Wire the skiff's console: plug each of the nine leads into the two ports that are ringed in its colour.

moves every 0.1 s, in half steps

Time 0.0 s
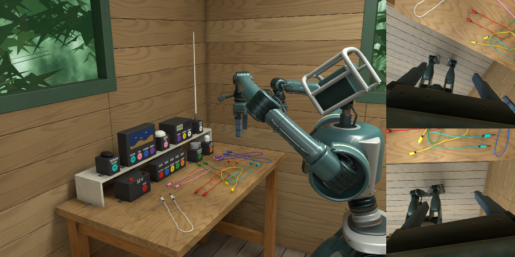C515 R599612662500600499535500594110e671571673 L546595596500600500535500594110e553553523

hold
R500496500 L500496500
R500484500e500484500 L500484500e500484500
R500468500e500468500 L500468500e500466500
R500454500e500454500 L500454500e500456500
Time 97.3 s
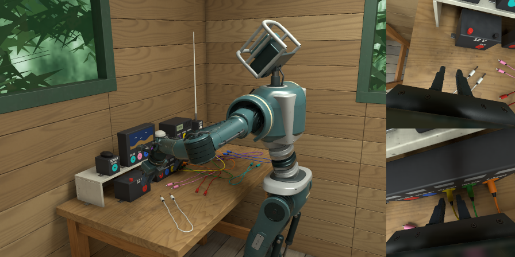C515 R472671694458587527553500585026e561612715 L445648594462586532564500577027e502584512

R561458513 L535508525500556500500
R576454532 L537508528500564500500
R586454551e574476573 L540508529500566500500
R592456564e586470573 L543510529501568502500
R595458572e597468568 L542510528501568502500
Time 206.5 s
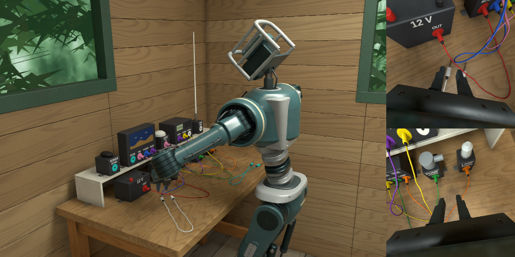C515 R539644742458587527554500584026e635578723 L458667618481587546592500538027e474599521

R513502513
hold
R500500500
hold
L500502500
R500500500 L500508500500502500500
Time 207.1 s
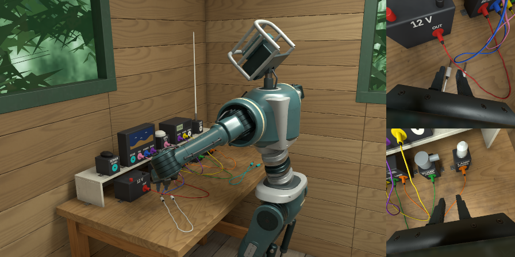C515 R540644743458587527554500584026e637578723 L458667618481587546592500538027e474599521

L500518500
L501532497500504500500
L501546497500504500500
L501548497500504500500
L502544499
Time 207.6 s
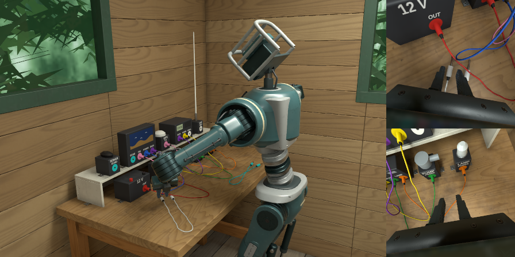C515 R540644743458587527554500584026e637578723 L458676617482587547594500535027e475603522

L499530498
L500518500500500500473
L500508500
hold
hold
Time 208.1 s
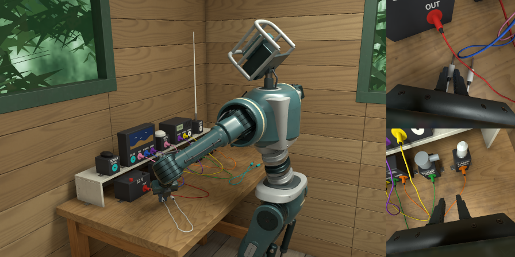C515 R540644743458587527554500584026e637578723 L458680617482587547594501535013e475604523

hold
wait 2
L501502494
L503498491
L505494485
L506488484
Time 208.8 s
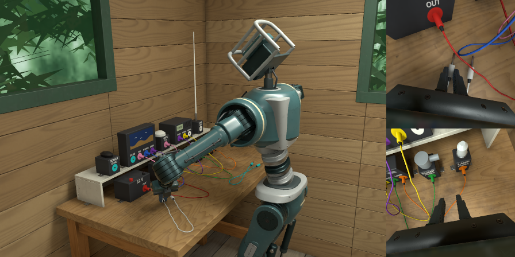C515 R540644743458587527554500584026e637578723 L459680616482587547594500535012e476604521

L504482488
L501476494
L500456500
L500432500502500499500
L500402500503498501500
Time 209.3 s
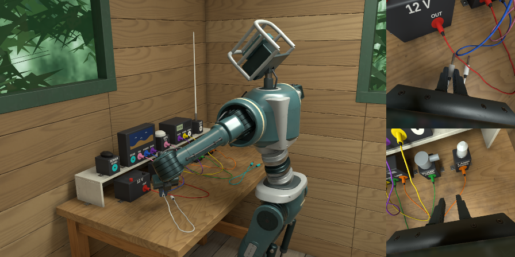C515 R540644743458587527554500584026e637578723 L459670614482587547594500535012e476599518

L500380500504494502500e499450477
L500362500507492503500e502448477
L500352500508490502500e505450478
L500348500509490503500e505456482
L499348503508490505500e499458491
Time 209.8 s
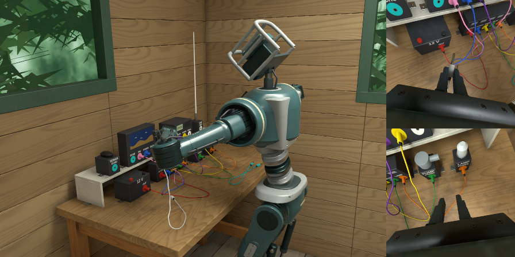C515 R540644743458587527554500584026e637578723 L459634614476583551591500542012e477586512

L499350503508490505500e494460499
L502348503508490505500
L510350508508494505500
L520350516509496503500
L530356524510498505500
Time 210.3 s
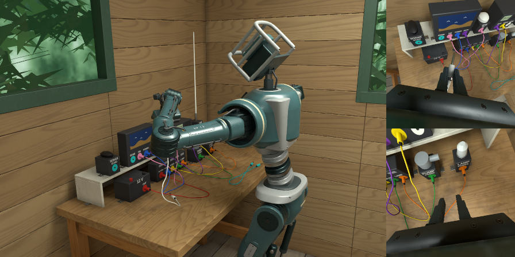C515 R540644743458587527554500584026e637579723 L462595616470578555587500548012e474577515

L540356529512502507500
L545358533512504507500
L548358533512504507500e476432569
L548358533513504506500e485422572
L548358533514504507500e496416570
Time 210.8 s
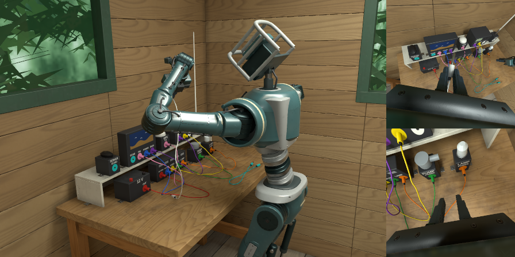C515 R540644743458587527554500584026e637578723 L473557623467570563589500546012e467561532

L549358535514504507500
L549358535512502507500
L551370541512502507500
L553386549512502507500
L559412564510502505500
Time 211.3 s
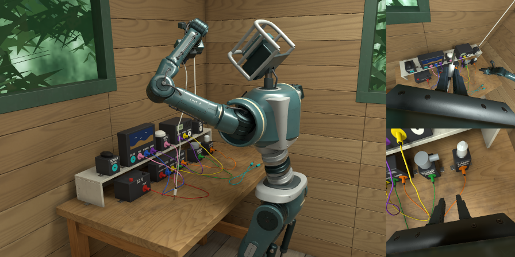C515 R540644743458587527554500584026e637578723 L487522634465561571590500544012e471539552

L563438581509500503500
L565464596507500503500
L568478604506500501500e546452582
L570484607506498501500e554456582
L569486605507498503500e559464583
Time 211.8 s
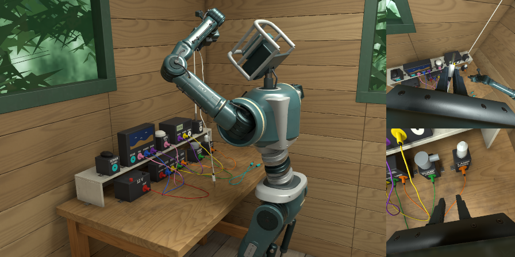C515 R540644743458587527554500584026e637578723 L504512658463557574589500545012e483525573

L564488597e560472578
L555490584504500502500
L538492559
L523494535503500501500
L510496515
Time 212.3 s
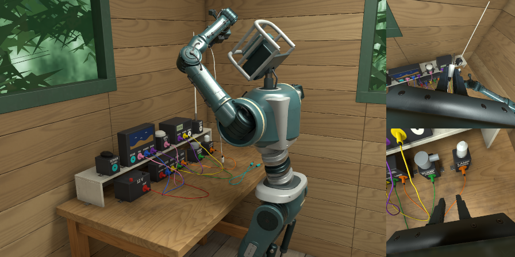C515 R540644743458587527554500584026e637578723 L516509677462554575589500545012e495520589

hold
hold
hold
hold
hold
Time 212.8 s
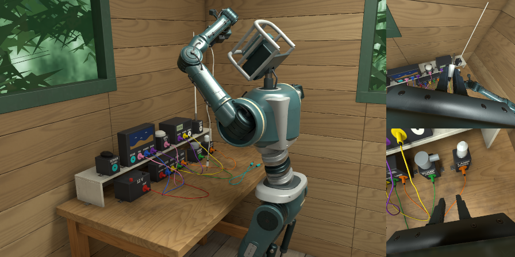C515 R540644743458587527554500584026e637578723 L517509678462554575589500545012e496520589

hold
hold
hold
hold
hold
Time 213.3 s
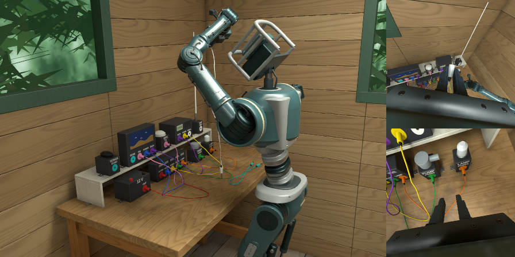C515 R540644743458587527554500584026e637578723 L517509678462554575589500545012e496520589

hold
hold
hold
hold
hold
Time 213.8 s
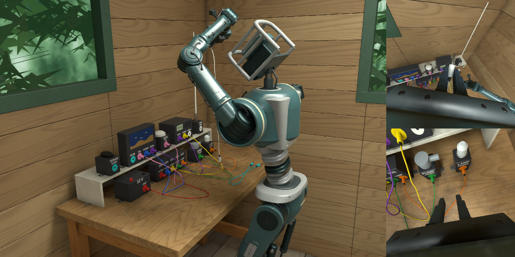C515 R540644743458587527554500584026e637578723 L517509678462554575589500545012e496520589

hold
hold
B500497500
B500493500
B500489500
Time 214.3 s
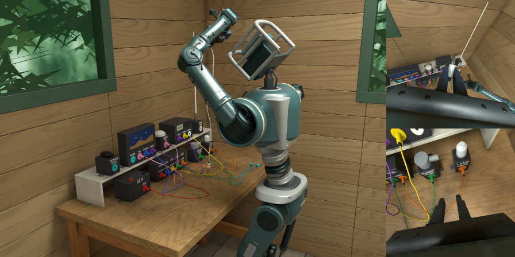C515 R541644744458587527554500584026e637578724 L517509678462554575589500545012e496520590

B500484500
B500480500
B500476500
B500473501
B500470501
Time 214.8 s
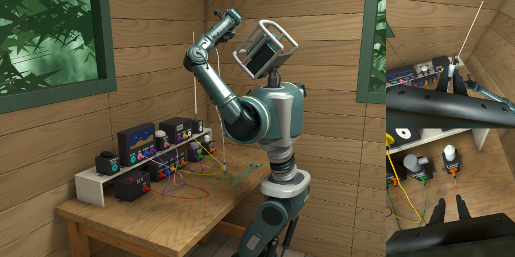C515 R547644753458587527554500584026e643578733 L523509687462554575589500545012e502520599

B500467500
B500465500
B500463500
B500461501
B500461500
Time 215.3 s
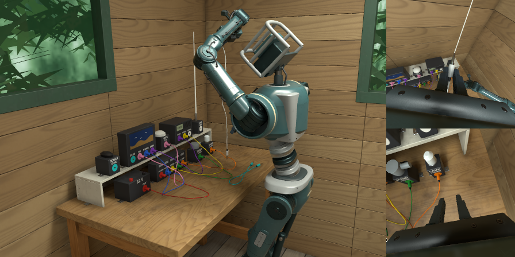C515 R557644769458587527554500584026e653578748 L533509703462554575589500546012e512520614

B500461500
B500461500
B500461501
B500462501
B500465500
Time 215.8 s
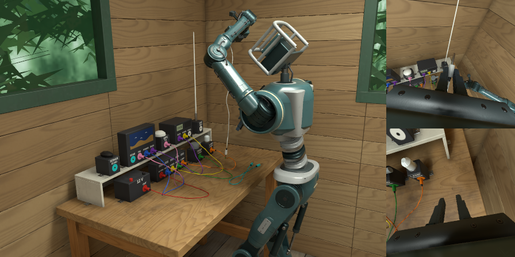C515 R568644786458587526554500584026e664578766 L544509720462554575589500546012e524520631

B500467500
B500470500
B500473501
B500477500
B500481500
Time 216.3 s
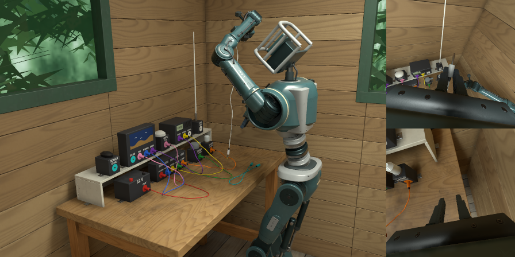C515 R576644798458587526553500585026e672578778 L552509733461554575589500546012e532520644

B500485500
B500488500
B500493500
hold
hold
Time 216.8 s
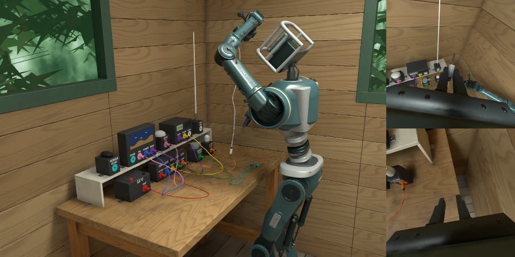C515 R579645803458587526553500584026e675578783 L555509737461554575589500546012e535520648

hold
hold
hold
hold
hold
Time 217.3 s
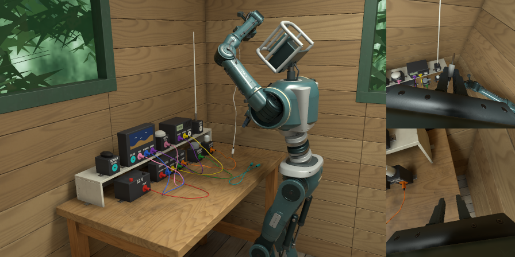C515 R579644803458587527553500584026e675578783 L555509737461554575589500546012e534520648

hold
hold
hold
hold
hold
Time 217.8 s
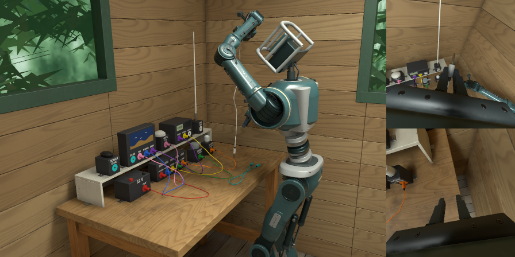C515 R579644803458587527553500584026e675578783 L555509737461554575589500546012e535520648

hold
hold
hold
hold
hold
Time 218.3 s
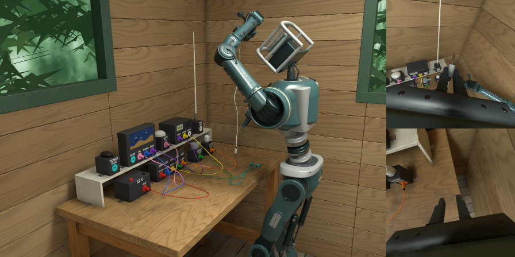C515 R579644803458587527553500585026e675578783 L555509737461554575589500546012e535520648

hold
L500502500
L496516500499498498500
L489534502497496499500
L480568506496494498500
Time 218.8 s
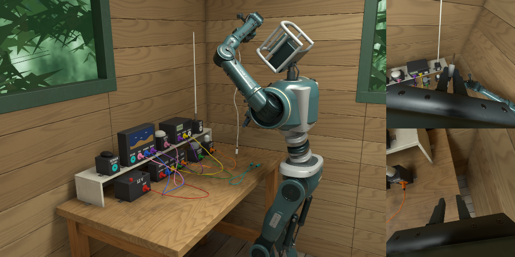C515 R579644803458587527553500584026e675578783 L554512737461554574588500547012e533521648

L470598510492492495500
L458624513490488495500
L448636515488486493500e457552507
L439642520487484492500e458556508
L433640525486484490500e463558512
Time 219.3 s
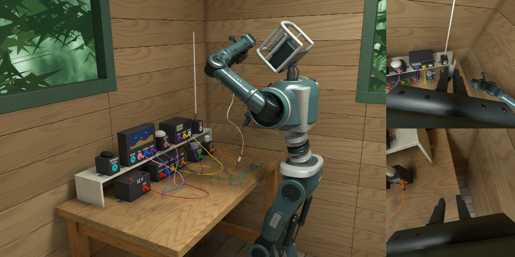C515 R579644803458587527553500584026e675578783 L543544741456562565583500556012e522533650

L429638527486482490500
L429634527487482492500
L434638524488482489500
L443640515488482489500e480564518
L457644504488480489500e484560513
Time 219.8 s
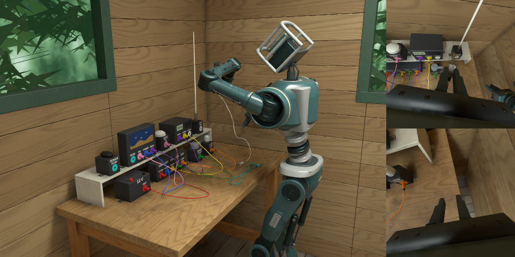C515 R579644803458587527553500584026e675578783 L525580747454574549573500569012e515551655

L471648495487480487500e487564513
L481652489487480484500e490574518
L484652486487480484500e492574513
L480648491490480488500e497574514
L472634501492484488500e501568513
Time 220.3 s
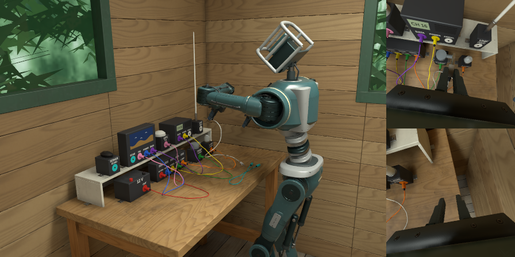C515 R579644803458587527553500585026e675578783 L519620745456584532559500581012e513569659

L456612517495490492500
L440592529497494495500
L437564536
L445540536
L461518528500500500500
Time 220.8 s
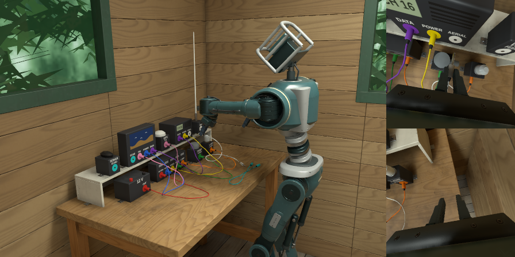C515 R579644803458587527553500584026e675578783 L505642751458587527554500584012e516582664

L478506517
L491498508
hold
hold
hold
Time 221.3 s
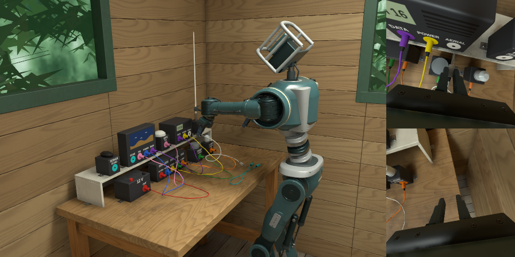C515 R579644803458587527553500584026e675578783 L502643754458587527554500584012e517583666

L499500498
L496500498
L492498498500498500500
L488498500
L484498505500498500500
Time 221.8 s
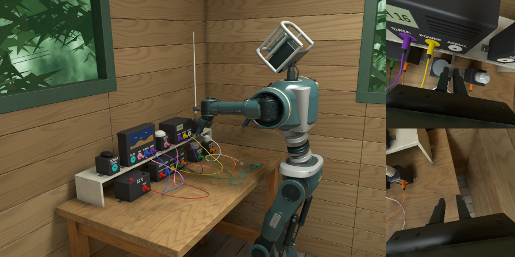C515 R579644803458587527553500584026e675578783 L500642753458587526553500585012e517583665

L482500509
L479500511
L477500512
L475500514
L474500515
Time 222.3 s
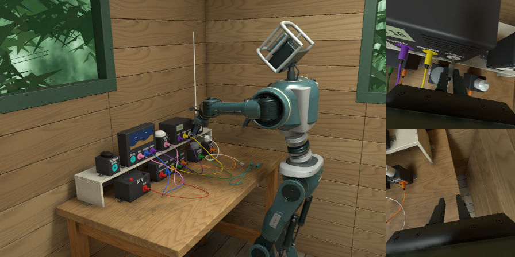C515 R579644803458587527554500584026e675578783 L495642757458587526553500585012e519584668

L472500516
L469500515
L465498516
L465498513
hold
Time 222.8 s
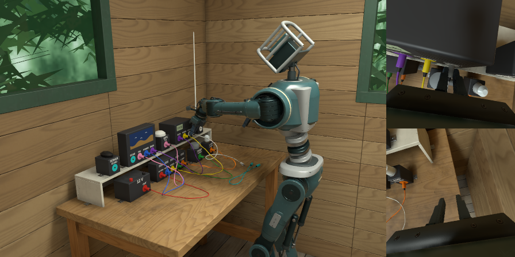C515 R579644802458587527553500584026e675578783 L492642759460588525553500585012e523585672

hold
hold
hold
L482500505
L489500502e492492491
L496500500
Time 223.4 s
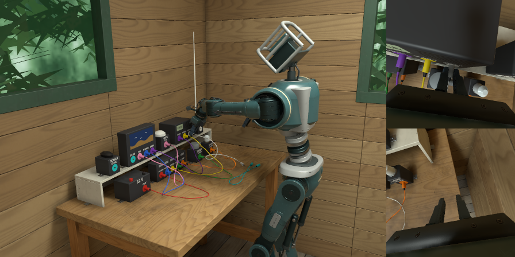C515 R579644803458587527553500585026e675578783 L492642759459588526553500585012e523584671

L497500499502498503515
L499500498
hold
hold
hold
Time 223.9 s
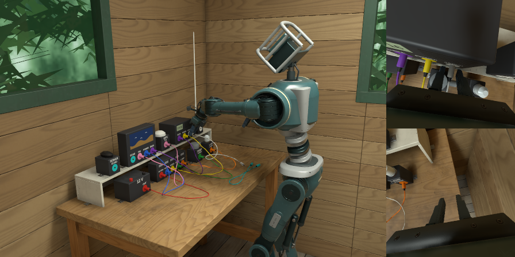C515 R579644803458587527553500585026e675578783 L491642759458587526552500585027e522584671

R497502492500494500500 L505494497
R495506482500484500500 L513486491
R490510466500468500500 L529474482
R486514449500456500500 L541466468
R482518435500444500500 L547464451
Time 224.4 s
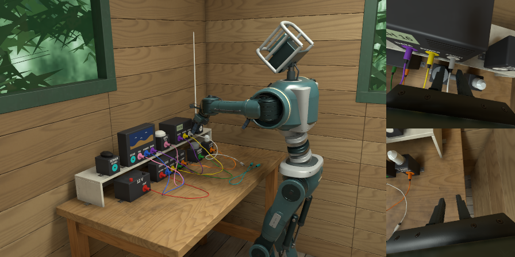C515 R577646796453587518535500594026e675578782 L497638755457587526552500585027e518581666

R481522427500436500500 L542470432e457470445
R479522423500432500500 L522484412500500500500e450474427
R480520422500432500500 L500498397
R483520423500432500500 L478506385
R484522424500432500500 L468512380
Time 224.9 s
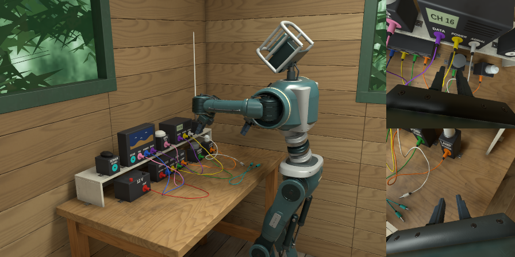C515 R572652776451587488477500597026e670580785 L501634732457586527553500585027e506576646

R484522424500430500500 L463514376e465500380
R486522423500430500500 L461516377e476496375
R487522425500432500500 L460514376500502500500e486498371
R487522425500432500500 L461514377e497500371
R488522427501432502500 L462514379e508500373
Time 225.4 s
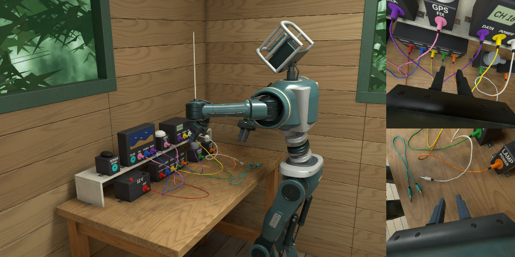C515 R568657757467587462425500566026e656584789 L492637700458586528554499584027e500576613

R490522426500432500500e423518510 L462514379e519502375
R490520430500432500500e418516506 L462512379e529502379
R489520431500432500500e413516502 L461512377
R490522430500432500500 L461514377
R491522432500434500500 L464514378
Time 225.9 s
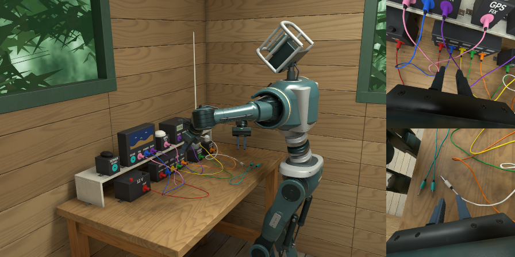C515 R566663738495587450400500510026e635589790 L482641668458586528554499584027e509577580

R491518439501440502500 L462512379
R493516449501448502500 L463512381
R493512464500462500500 L465512391
R496508479500478500500 L471510407
R499504491500490500500 L479506435
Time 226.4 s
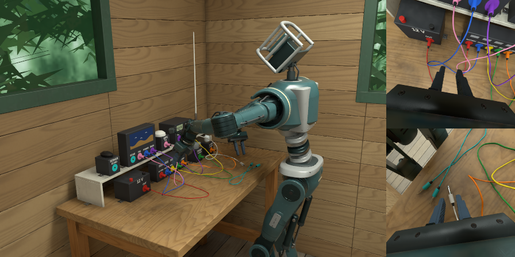C515 R564667726515587452405500469026e618594786 L473644639458586527553499584027e527578558

L488504460
R500500500 L494502480
hold
hold
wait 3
L501500502
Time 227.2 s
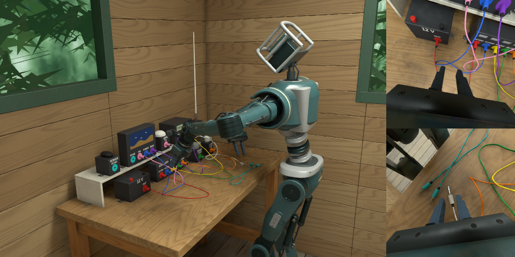C515 R564667726516587453405500468026e618594786 L472644633458586527553500585027e530578556

hold
hold
hold
R502508499
R502518499500498500500
R503536501500496500500e491512494
